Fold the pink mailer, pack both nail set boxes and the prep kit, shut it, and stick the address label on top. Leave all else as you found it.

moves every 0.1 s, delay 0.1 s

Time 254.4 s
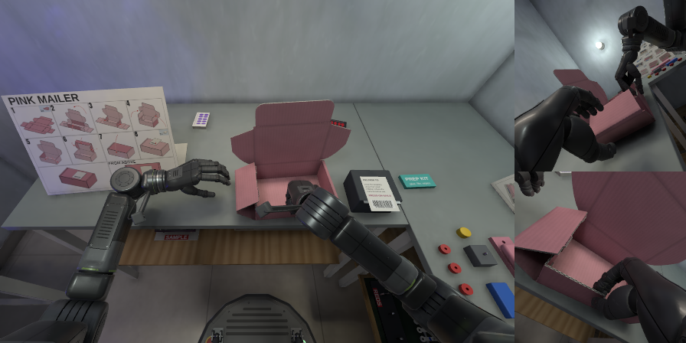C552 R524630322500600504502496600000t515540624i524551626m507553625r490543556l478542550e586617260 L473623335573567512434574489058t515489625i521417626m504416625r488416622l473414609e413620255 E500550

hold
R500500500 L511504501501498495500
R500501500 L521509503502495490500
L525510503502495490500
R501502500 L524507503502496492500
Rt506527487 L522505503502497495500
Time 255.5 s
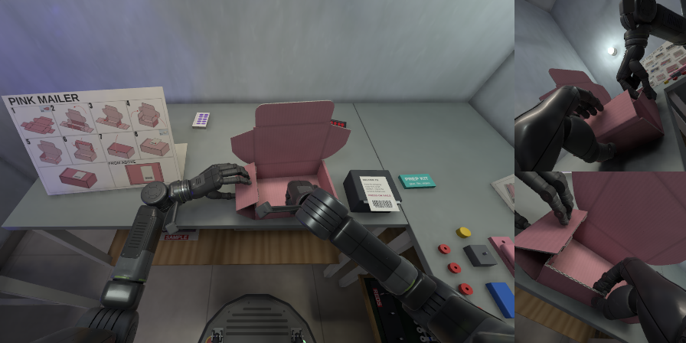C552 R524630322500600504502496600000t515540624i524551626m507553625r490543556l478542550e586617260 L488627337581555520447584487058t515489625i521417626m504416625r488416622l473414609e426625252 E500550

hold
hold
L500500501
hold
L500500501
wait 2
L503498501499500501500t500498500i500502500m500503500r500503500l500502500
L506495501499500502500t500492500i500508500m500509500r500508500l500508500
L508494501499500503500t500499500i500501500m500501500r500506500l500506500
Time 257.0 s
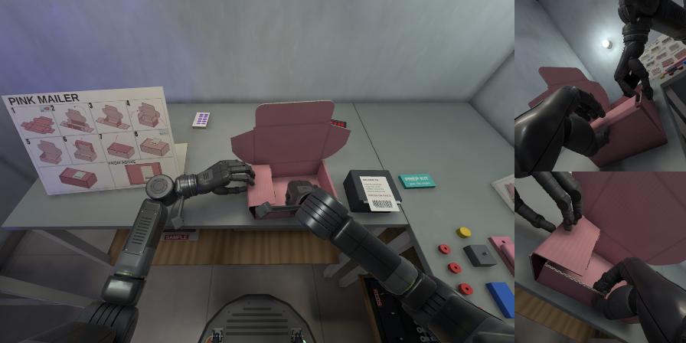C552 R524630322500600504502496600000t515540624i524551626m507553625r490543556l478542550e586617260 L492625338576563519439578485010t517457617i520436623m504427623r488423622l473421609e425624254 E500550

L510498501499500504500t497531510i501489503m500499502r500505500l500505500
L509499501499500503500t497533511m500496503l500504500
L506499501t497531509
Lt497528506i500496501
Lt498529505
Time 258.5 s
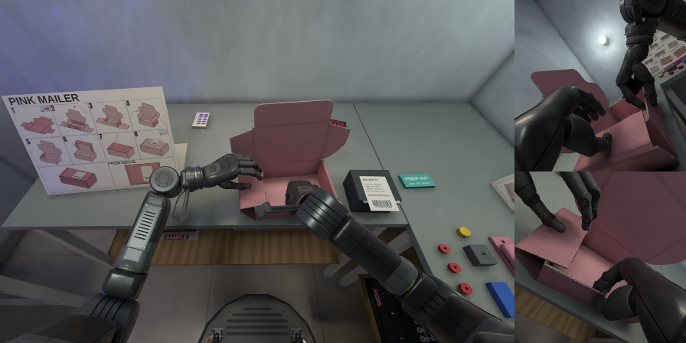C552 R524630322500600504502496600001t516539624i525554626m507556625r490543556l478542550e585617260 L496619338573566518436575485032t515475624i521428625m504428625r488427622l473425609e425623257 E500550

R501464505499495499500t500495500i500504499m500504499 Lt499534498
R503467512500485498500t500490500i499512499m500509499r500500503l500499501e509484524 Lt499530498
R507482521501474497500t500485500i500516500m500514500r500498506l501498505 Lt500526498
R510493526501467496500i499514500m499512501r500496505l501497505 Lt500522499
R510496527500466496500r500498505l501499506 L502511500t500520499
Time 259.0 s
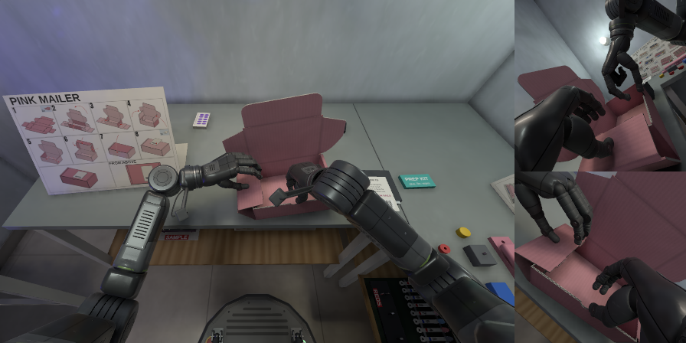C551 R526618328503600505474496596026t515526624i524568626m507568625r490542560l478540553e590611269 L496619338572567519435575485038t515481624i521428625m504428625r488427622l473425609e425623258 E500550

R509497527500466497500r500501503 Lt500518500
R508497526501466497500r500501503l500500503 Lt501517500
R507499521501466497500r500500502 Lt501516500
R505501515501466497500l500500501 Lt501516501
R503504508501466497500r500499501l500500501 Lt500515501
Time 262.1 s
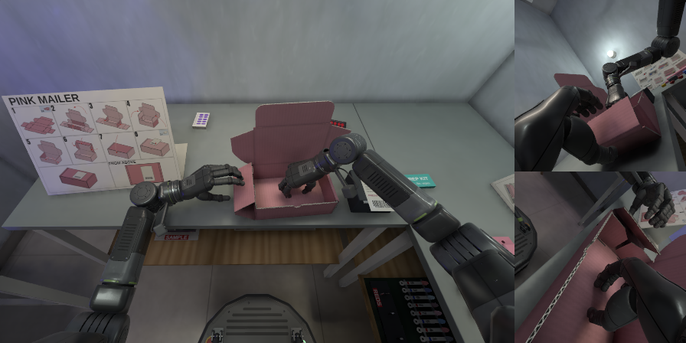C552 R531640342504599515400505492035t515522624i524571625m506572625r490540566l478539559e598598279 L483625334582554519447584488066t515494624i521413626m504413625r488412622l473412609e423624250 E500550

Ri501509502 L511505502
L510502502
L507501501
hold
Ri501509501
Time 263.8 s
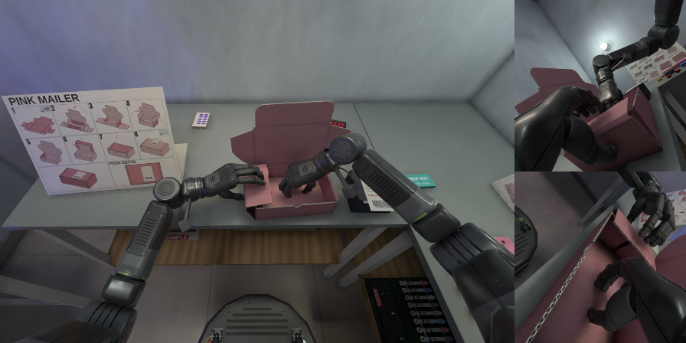C552 R531640341504599515400505492035t515522624i523571625m506572625r490540566l478539559e598598279 L497626336577561518440579487066t515494624i521413626m504413625r488412622l473412609e424624254 E500550

R500508500 L508500501499500503500
L503500501
Ri502512501
L500500501
Li500501500m500502500r500501500
L501501501499501502500i500507500m500507500r500507500l500505500
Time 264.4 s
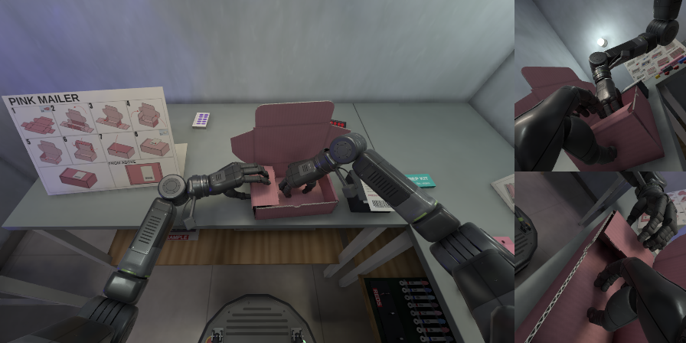C552 R531640342504599515400505492035t515522624i524572625m506572625r490540566l478539559e598598279 L500626336575564517437577486066t515494624i521413626m504413625r488412622l473412609e424624256 E500550

Ri501512501 L502502500499501505500i500511500m500512500r500511500l500509500
L502502500499502507500i500512500m500512500r500512500
L502503500498502508500t500495500i500499500m500499500r500504500l499503498
L502503501497502510500t501491500i500497500m500495500l499499499
L501503501497502511500t501487500i500501500m500499500r500499500l500500499
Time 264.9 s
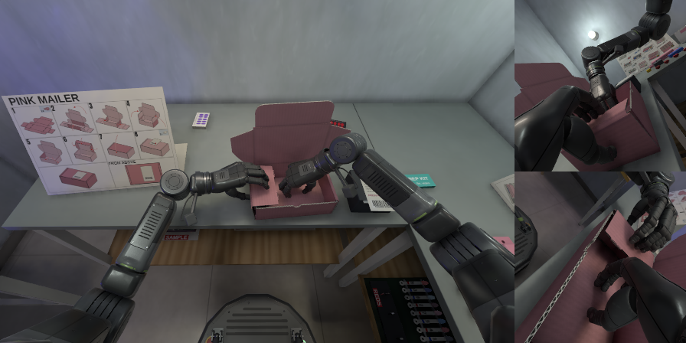C552 R531640342504599515400505492035t515522624i524572625m506572625r490540566l478539559e598598279 L500627336567573513428568486056t514493624i521422626m504422625r488424622l473421609e422622259 E500550

L502503501498503512500r500503500l500504500
Ri501512502 L503504501497503514500
L501505501497501515500t501492499i500504499m500504499r500505500l500505500
L500506501498500514500t501493499i500504499r500504500l500504500
Ri501513502 L501507500498501514500t500494499i500504499m500504499r500502499l500504500
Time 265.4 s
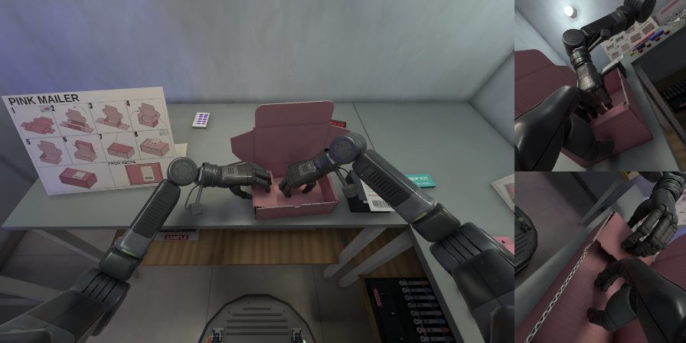C552 R531640342504599515400505492035t515522624i524572625m506572625r490540566l478539559e598598279 L500630336547588508413547486042t515482624i521426625m504424625r488427622l472426609e419618267 E500550

L501508500497502513500t500495500i500503500m500503500r500502499
Ri501513501 L499511499499501504500i500503500l500502500
L497513497501500494500t501496500i500503500m500502500l500502500
L497510497501500493500t501494499i500504500m500503500l500503500
Lt501493499i500504500m500504500
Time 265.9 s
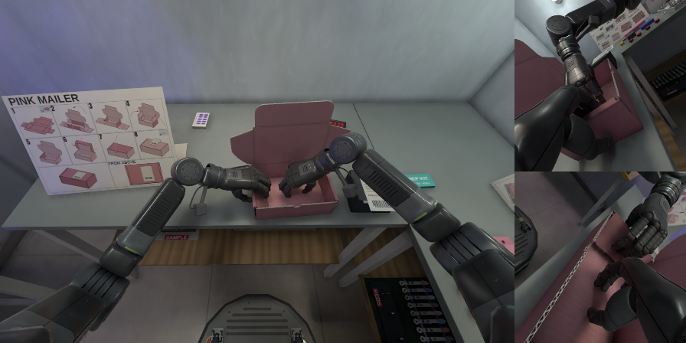C552 R531640342504599514400505492036t515522624i524572625m506572625r490540566l478539559e598598279 L500636334540592506409540487032t515477624i521430625m504428625r488429621l472430609e418617269 E500550

Lt501492499i500505499m500504500l500501500
L500501500t500491499i500505499m500504500l501501500
Ri501513501 Lt500493499
Lt500497500i500501500m500501500
Lt500499500i500499500
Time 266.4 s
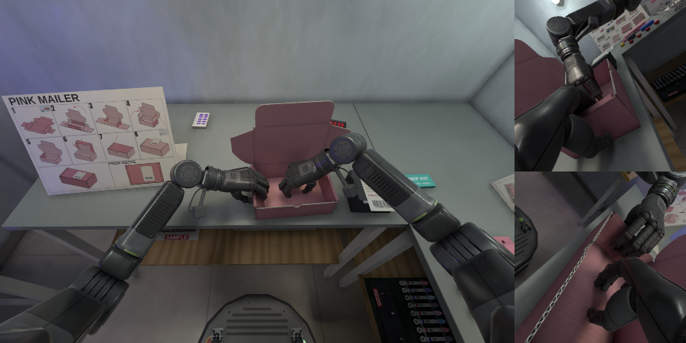C552 R531640342504599514400505492035t515522624i524572625m506572625r490540566l478539559e598598279 L499636334540591506410541487025t515473624i521435624m504433625r488429621l473431609e418617268 E500550

Lt501496499i500501500
L500500501500501501500t502485496i499507499m500503499r500501500
L499501501499501503500t502484496m500504499
Ri501514502 L498501501499501504500t502482495i500508498m500505499r500502500
L499500501499502505500t501483495i500508498m500505499l500501500
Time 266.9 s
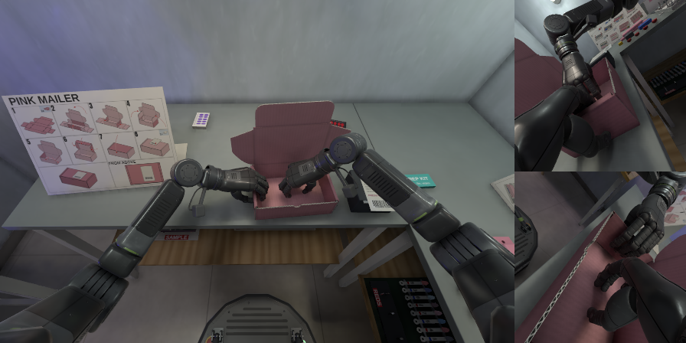C552 R531640342504599514400505492035t515522624i524572625m506572625r490540566l478539559e598598279 L499637334538593505408538488017t515469623i520438624m504436624r488430621l473431609e418617269 E500550

L499500501500502505500t501484495i500508498m500505499r500502500
Ri501514501 L499499501500502504500t501484495i500507498m500504499r500502500
L499499501499502504500t501484494i500507498m500504499r500502500l500501500
Ri501514501 L499499501499501505500t501484494i500508498m500504500r500502500
Lt501483493i499509497m500504499r500502500l500501500
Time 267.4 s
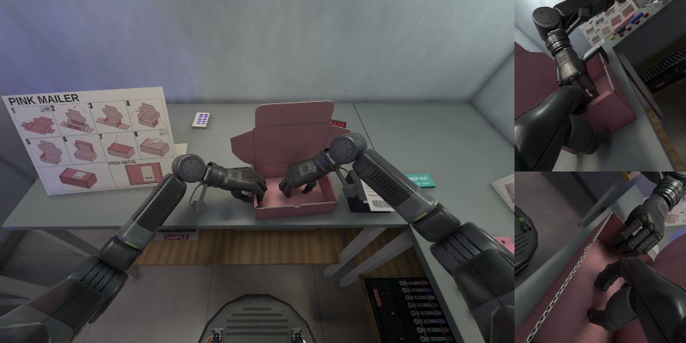C552 R531640342504599514400505492036t515522624i524572625m506572625r490540566l478539559e598598279 L497638334529596503405529491006t516463622i521442623m504441623r488433621l473432609e417615272 E500550

Lt502482493i499511497m501505499r500502500l500501500
L499500501500501500500t502480492i499512496m501506498r500502500
Lt502479491i499513495m501507497r500503499l500502500
L500500501500500504500t502478490i499515494m500508497
L501501501499500508500t502477490m500509497r500502500
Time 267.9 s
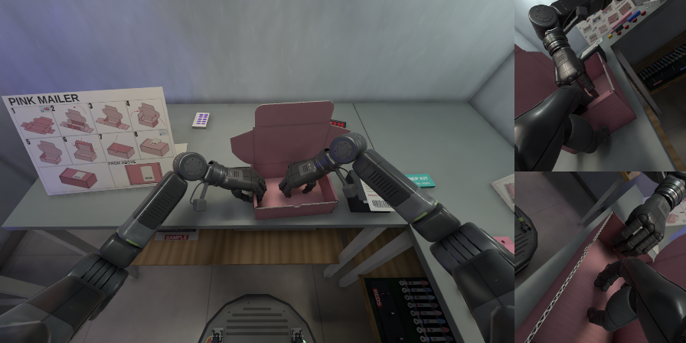C552 R531640342504599515400505492036t515522624i524572625m506572625r490540566l478539559e598598279 L497637334527596502404527491004t515461622i520443624m505442624r488437621l473434609e417614273 E500550

L501501501499500510500t502476489i500516493l500502500
L501502501499500510500t503474488i500516493m500509496r500502500
L501503501499500510500t503473487i499517493m500510496r500502500l500502500
L501503501498500510500t503472486r500503499l500502500
Lt503470485
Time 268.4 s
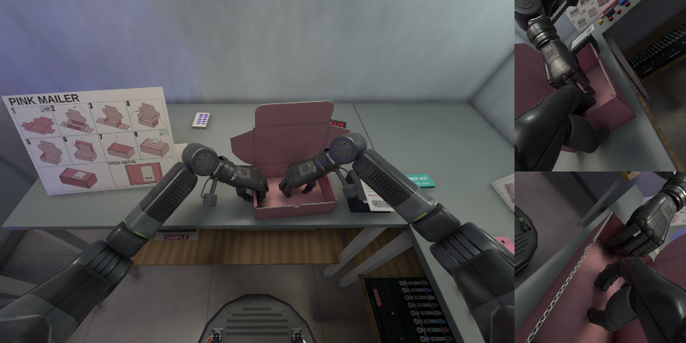C551 R531640342504599515400505492036t515522624i524572625m506572625r490540566l478539559e598598279 L498637334509600501401509491003t515462623i520444624m504443624r488439621l473437609e419612279 E500550

hold
Ri502513501 L498504501500499501500t504468483i500518492r500501500l500502499
Lt504467483m501510495r500501500
Lt504466482i501520492m501511495
R499506499
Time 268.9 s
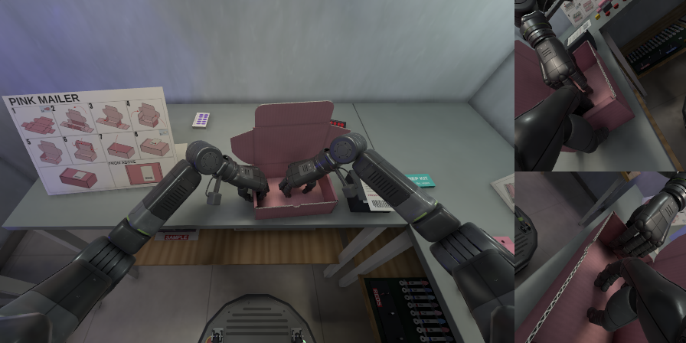C551 R531640342504599515400505492036t515522624i524573625m506572625r490540566l478539559e598598279 L498637334505600501401506491003t514462623i517444624m503444624r488441620l473440608e420611281 E500550

R499491499 Lt504471486i502516493m501510496
R499473499 Lt501476490i498513495m501508497l500499501
R499458501i500498500 Lt500479492i497511496r500500501
R499456500i499490499 Lt499482493i497510496m501507497r500499501
R495465494502509502500i499489499 Lt499483493i498510496l500501500
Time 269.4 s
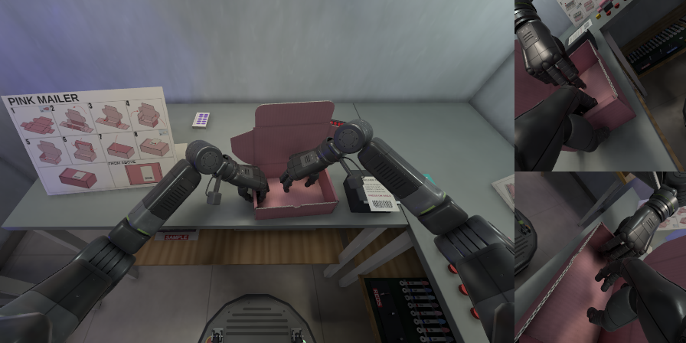C552 R531628341505599515401507492040t515522624i525582626m506572625r490540566l478539560e599595281 L498637334506600501401506491004t516462623i522444625m504443624r488441621l473439609e420611280 E500550

R491476488505520505500i499493499 Lt499485494i498509496r500501500
R488487484506526506500 Lt499486495
R486494483507529507500 Li499508497m500506497l500501500
R485498482507529507500e499522475 Lt499487495
R484497482507529507500e491526475 Lm500506498
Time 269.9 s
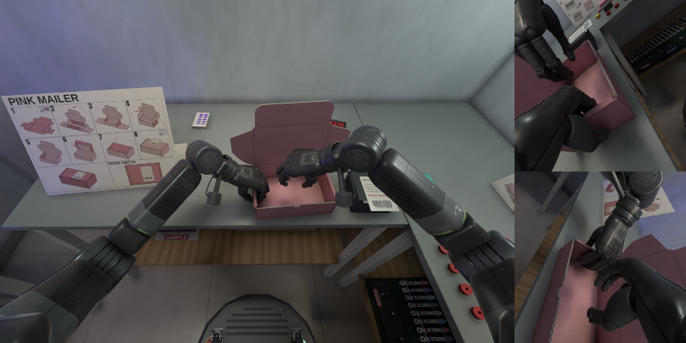C552 R526619335504597523406496533036t515521624i524573625m506572625r490540566l478539560e603597274 L498637334505600501401505491004t515463623i521444625m504444624r488441621l472440609e420611280 E500550

R484497483507529507500e483528477
R484497483507529507500 Li499507498l500501500
R484498483507529507500 Lt499487496
R484497483508530507500
R485497484507530506500 Ll500501500
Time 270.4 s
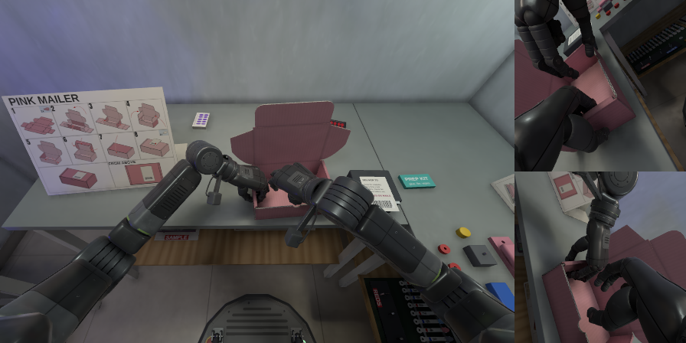C552 R517617326506594533437477575036t515521624i524573625m506572625r490540566l478539560e593612262 L498637334505600501401505491005t515463623i520444625m504443624r488441621l472441609e420611280 E500550

R485498484507529506500
R482501484510527507500
R480505485514524507500e463517469
R478511488520517506500e482510469
R476517492526509505500e499505472
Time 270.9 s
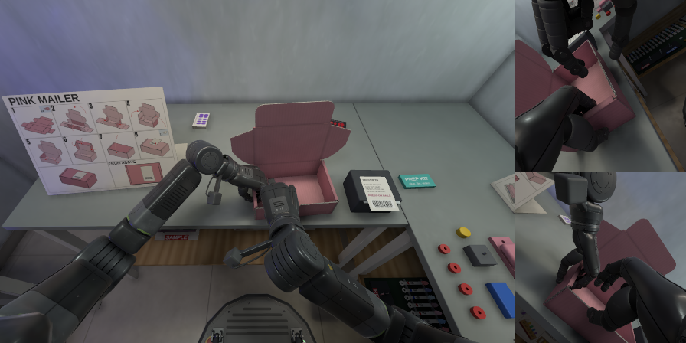C552 R508617318512587548484454588036t515521624i524573625m506572625r490540566l478539560e570625248 L498637334506600501401506491004t515463624i520444625m504443624r488441621l472441609e421611281 E500550

R481521497522502503500
R488522501513500502500
R495518503506500501500
R499515502
R500512501
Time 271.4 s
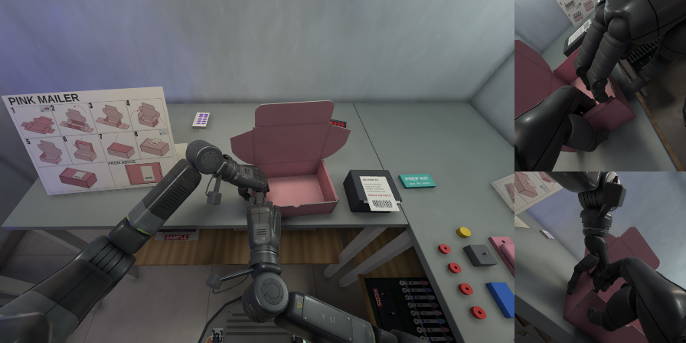C552 R501626318511571569490431572036t515521624i524573625m506572625r490540566l478539560e571626239 L498637334505600501401506491004t515463624i520444625m504443624r488441621l472441609e421611281 E500550

R500512501
R501510501i500497500 Lt499488495m501507496l500501500
R501508502i500494500
Ri500492500
Ri500491500
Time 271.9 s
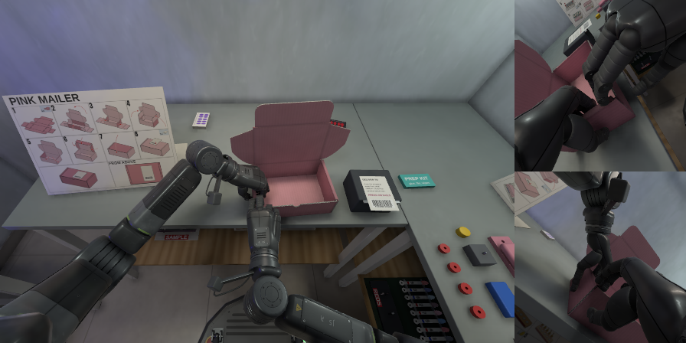C551 R501629318510570571490430571039t515522624i524578626m506572625r490540566l478539560e571626238 L498637335505600501401505491004t515463623i520444625m505443624r488441621l472442610e420611281 E500550

R501507503i500490499
Ri500489499
Ri500488499 L499503501t500491497i500506497m500506497l501501500
Ri499487499 L499502501t500496499i500502499m500502499l500501500
Ri499486499 L499501502499501500500t500501500i500499500m500499500r500499500l500499500
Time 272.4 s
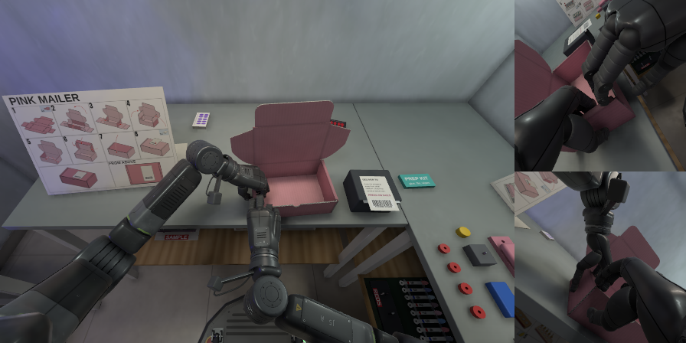C551 R501628318510570571491430571038t515522624i524577626m506572625r490540566l478539560e571626238 L498637335505600501401505491005t515463623i520444625m504443624r488441621l472442610e421611281 E500550

Ri499486498 L499500503i500499500m500499500r500498500l500498500
Ri499485498 L499499503t500502500i500498500m500498500r500497500l500497500
Ri499484497 L499498504t500502500i500498500m500498500r500497500l500497500
L499495504t500505500i500494500m500495500r500495500l500494500
Ri499484497 L499481503500500499500t500512501i500486500m500488500r500490500l500488500
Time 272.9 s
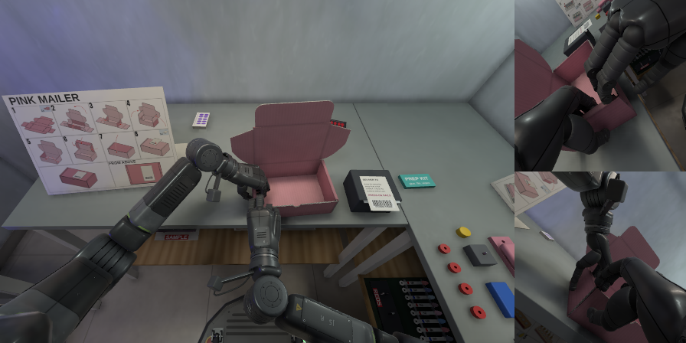C552 R501628318510570571491430570037t515522624i524576626m506572625r490540566l478539560e572626238 L497637335505600500401505491011t515466623i521440625m504440624r488438621l472438610e421610282 E500550

Ri499483497 L499464502500500497500t500516501i500483500m500484501r500488501l501487500
Ri499483497 L496457502499498496500t500512501i500489500m500488501r500489501l501489500
Ri499482497 L490458501497496495500l500493499
Ri499482496 L477470498492490493500r500497500
Ri498481496 L465483495486484491500t500501500
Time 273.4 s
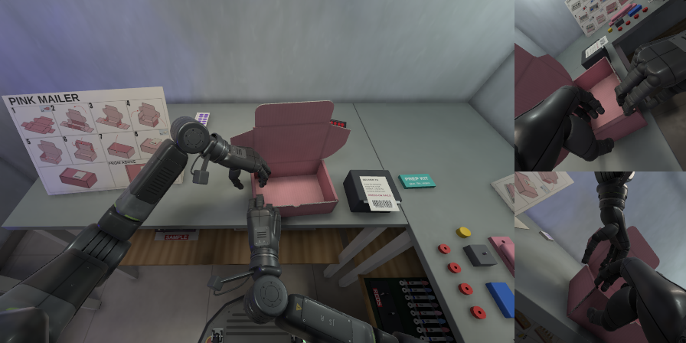C552 R501628318510570571491429570037t515522624i524575626m506572625r490540566l478539560e571626238 L494618336512599498402512487043t515482624i521424625m504424625r488424622l473422609e418606285 E500550

Ri498481496 L467495496483480490500
Ri498481496 L477501499482479489500
Ri498480496 L486504502481478489500
L490506504480478489500
Ri498480495 L492507505480477489500e503513479
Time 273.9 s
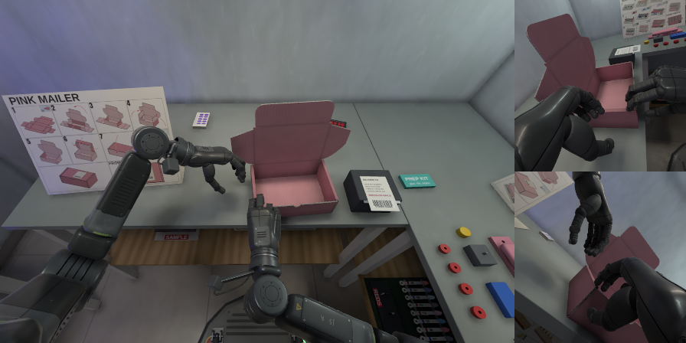C552 R501628318510569571491429570037t515522624i524574626m506572625r490540566l478539560e572626238 L482616334536590476418519446043t515482624i521424625m504424625r488423622l473421609e410610275 E500550

L492507504481477489500
Ri499479495 L493507503481478490500
L493507503482478490500
Ri498479495 L493507503481477489500
L493507502482479490500
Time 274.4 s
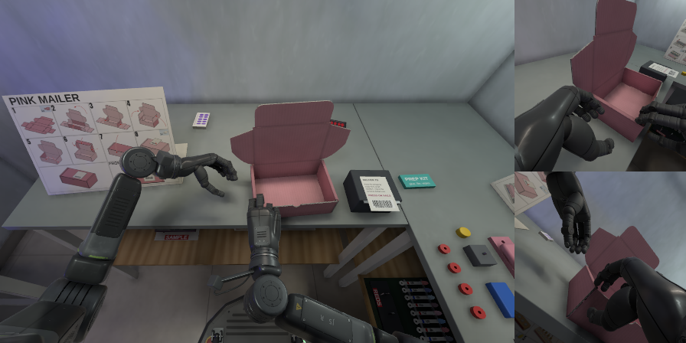C552 R501628318510569571491429570036t515522624i525574626m506572625r490540566l478539560e572626238 L479619335565569469451506413043t515482624i521424625m504424625r488423622l473421609e410616263 E500550

L496504501489487493500
L499501501496495497500
Ri498478494 L501500502499499500500
hold
hold
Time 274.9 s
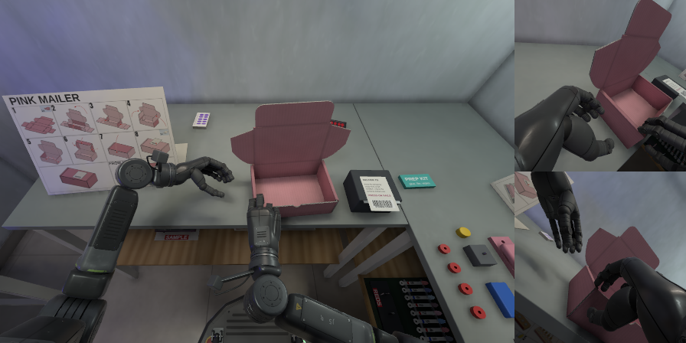C551 R501628318510569571491429570036t515522624i524574626m506572625r490540566l478539560e572626238 L477620335575559471467496406043t515482624i521424625m504424625r488423622l473421609e411619257 E500550

Lt500503500i501496501m500499500r500501500
Ri498478494 Lt500511501i501487502m500492501r500511496l501505500
Lt500521501i502479501m501481502r501527480l504523493
Ri498477494 Lt500525499i502480499m502475500r502535456l507539473
Lt501519497i502484497m502479499r502523452l505532458
Lr501508471l502515462
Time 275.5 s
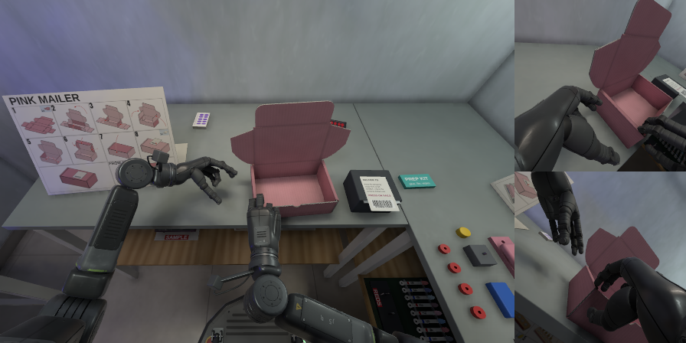C551 R501628318510569571491429570036t515522624i524573625m506572625r490540566l478539560e572626238 L477620335575560471466496406089t515506625i523401626m506402627r489458589l478455592e411619257 E500550

Ll500502478
Lr500500498l500499492
Li500499500r500500498l500499497
Ri497477493 Lr500500498
Lr500500498
Ri498476493 L501502504497497498500t499496501i500503501m500503500r500500497
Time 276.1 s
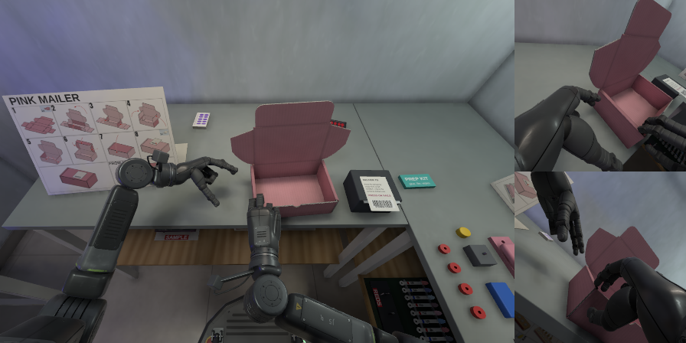C552 R501628318510569571491429570036t515522624i524573625m506572625r490540566l478539560e572626238 L477620335575560471466496406096t516512623i524394624m506394626r490460569l478461560e411619257 E500550

L501508513489487494500i500503501r500500498
L503513521482480490500m500503500
L507514527481479489500
L513511529485483492500
L523507528492490496500
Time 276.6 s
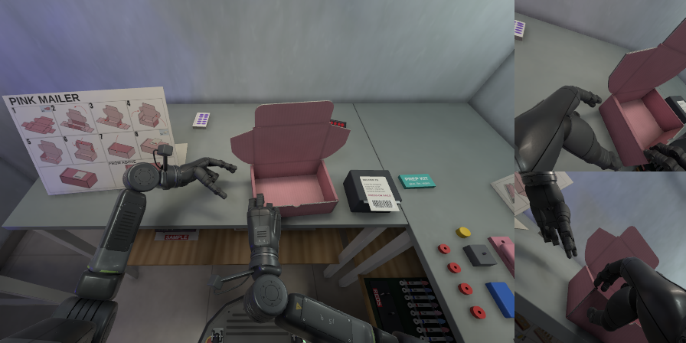C551 R501628318510569571491429570036t515522624i525572625m506572625r490540566l478539560e572626238 L479624343587544479488478403096t515509624i524399626m506397626r490460566l478461560e417621257 E500550

L531503523
Ri496476493 L535502515e513498517
L532504508e508498511
L520509504e505499504
L509512502e499499500
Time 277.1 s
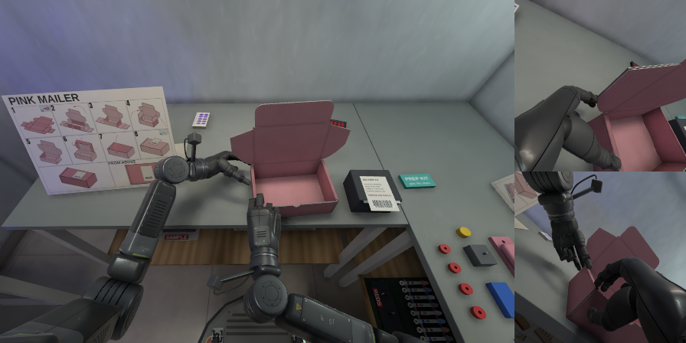C552 R501628318510569571491429570036t515522624i523573625m506572625r490540566l478539560e571626238 L495626353590540483495471404095t515508624i524399626m506397626r490460566l478461560e427621265 E500550

Le496500499
Ri499476494 L501505500
hold
Lt495497501
Lt494496501
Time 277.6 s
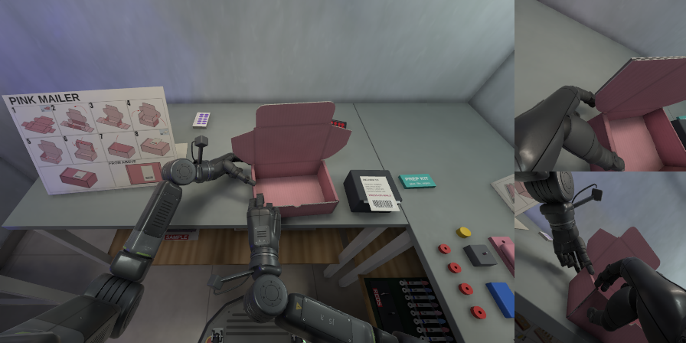C552 R501627318510569571491429570035t515522624i523572626m506572625r490540566l478539560e572626238 L497629354591539483495471404096t519511623i524399626m506397626r490460566l478461560e426621266 E500550

R503505500496500499500t500496500i498481494m500504500 Lt493495501
R510487500494500500500t500490500i499487496m500510500 Lt492495501
R521473503491500503500t500486500i499496498m500514500e511497505 Lt491494501
R539475510488499509500t500483500i501515503m500517500e528491508
R553485516485499513500t500482500i501532504m500517500e545484508 Lt491493501
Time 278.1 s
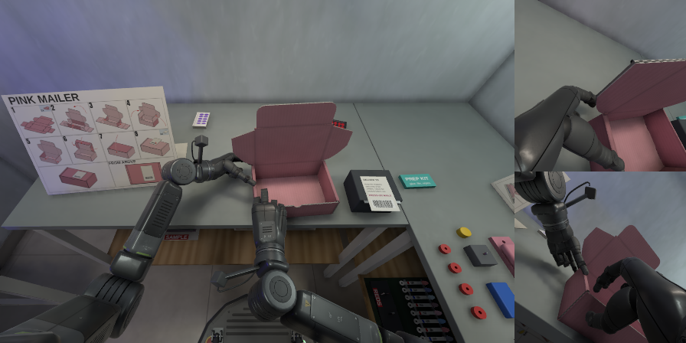C552 R505622318509574567492434575043t515513624i522561622m506581626r490540566l478539560e574626238 L497629353591539483495471404096t518511623i524399626m506397626r490460566l478461560e426621265 E500550

R557491518484499514500t500485500i501532502m500514500e553478508 Lt490493501
R557492518484499514500i500522499e556470508 Lt490492501
R557493517483499514500e560462506 Lt490492501
R556494517483499514500e560454503 Lt490491501
R555496517484499514500e557447498 Lt489491501
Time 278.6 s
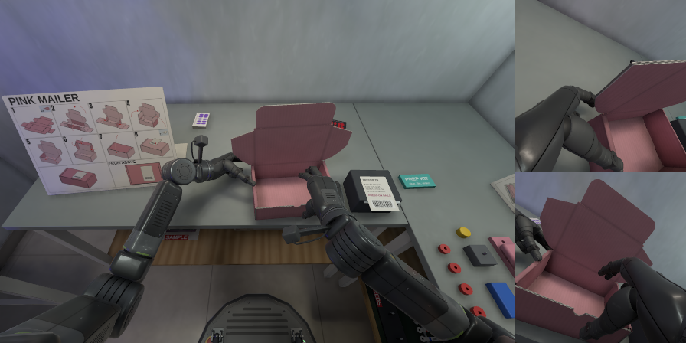C552 R534617326486589543505457590092t515493624i524599626m506600626r490540566l478539560e602612242 L497629353591539483495471405096t517511623i524399626m506397626r490460566l478461560e426620265 E500550

R548502515486499513500 Lt489490501
R528518509491500508500 L500504499
R510530503
R501528500 Lt489491501
R499518500500500500500 Lt489492500
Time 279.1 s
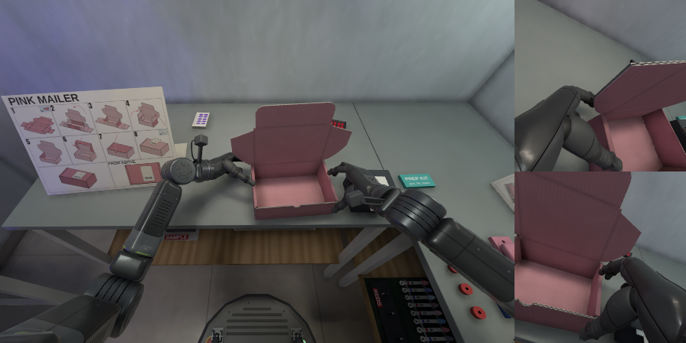C552 R553623330469592525510477597093t515493624i523600625m506600626r490540566l478539560e620595238 L496628353591539483495470405096t516510623i524399626m506397626r490460566l478461560e425620266 E500550

R499509501
Lt489493500
Rm500499500 Lt488493500
Rm500499500
Rt500504500i499495500m500496500 Lt495489502i500501500m500503500
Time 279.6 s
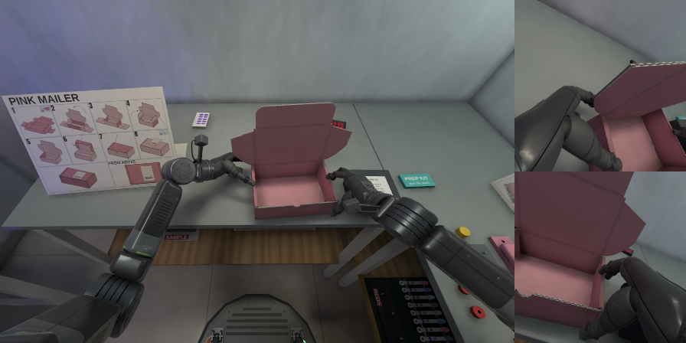C552 R553627331469591526510476596093t515493624i524601625m506601625r490540566l478539560e619596236 L497628353591539483495470405096t516510623i524399626m506397626r490460566l478461560e426620266 E500550

R498504502499501500500t500510500i499489500m500491500 L500506498500500500500t498485502i500507500m500509500
R498504503t500512500i499486501m500488500 L500506497t499484501i500508499m500511499
R498505503499501500500t500510500i499486501m500488500 L500505497499501500500m500511500
R498506502499501500500t500503500i499492501m501498500 L501505498t496491501i500506499m500505500
R498507502499501500500t500507500i499489501m501496500r500500498l501500498 L501505499499500501500t495492500m500503500
